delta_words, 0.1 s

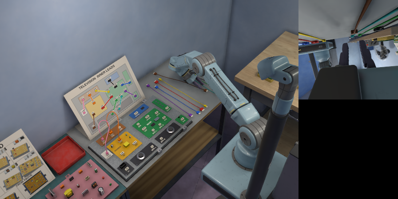R 206 1301 1367, 69 62 -37, 47 0 88, 25. Base. Camera 1343, -5 71 70, 100 7 0

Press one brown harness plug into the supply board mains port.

R right 5 down 4 near 1 cw 2 close 5
